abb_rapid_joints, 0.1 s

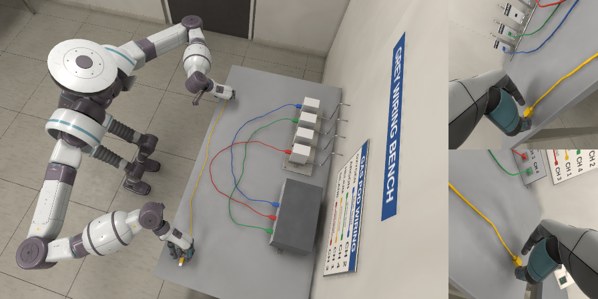R joints 88 81 -48 122 40 -79 25, 687 -533 32, 6 -57 -82, 100 7 3, 17, tips 22 32 153, 23 84 155, 9 55 92. L joints 109 61 -69 135 38 -111 52, 635 319 31, 0 53 -85, -100 -7 -4, 17, tips 22 -32 153, 23 -84 155, 9 -55 92. Torso joints 276. Base. Camera 927 -596 1321, -15 41 -90, 96 29 -2
T_ROB_R: MoveAbsJ [87.7,81.2,-47.9,122.0,39.8,-79.4,25.0], vmax, fine, tool0;
T_ROB_R: g_MoveTo 17.2;
T_ROB_R: Set_thumb [21.8,31.9,153.4];
T_ROB_R: Set_index [23.2,84.3,155.0];
T_ROB_R: Set_middle [8.8,54.7,92.5];
T_ROB_L: MoveAbsJ [108.6,61.4,-69.3,135.1,38.0,-110.9,51.7], vmax, fine, tool0;
T_ROB_L: g_MoveTo 17.1;
T_ROB_L: Set_thumb [22.1,-31.9,152.7];
T_ROB_L: Set_index [22.6,-84.3,154.8];
T_ROB_L: Set_middle [8.7,-54.5,92.5];
Set_torso [275.7];
Set_base [0.0,0.0,0.0];

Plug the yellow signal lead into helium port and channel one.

T_ROB_R: MoveAbsJ [86.9,81.3,-48.3,122.1,39.0,-78.6,25.7], vmax, fine, tool0;
T_ROB_R: g_MoveTo 11.0;
T_ROB_R: Set_thumb [21.8,36.9,153.4];
T_ROB_R: Set_index [23.2,78.3,155.0];
T_ROB_R: Set_middle [8.8,54.8,92.5];
T_ROB_L: MoveAbsJ [108.3,61.6,-70.2,135.1,37.4,-110.2,52.2], vmax, fine, tool0;
T_ROB_L: g_MoveTo 13.2;
T_ROB_L: Set_thumb [21.1,-34.9,152.7];
T_ROB_L: Set_index [22.6,-79.4,154.8];
T_ROB_L: Set_middle [8.7,-54.8,92.6];
Set_base [0.2,0.0,0.0];
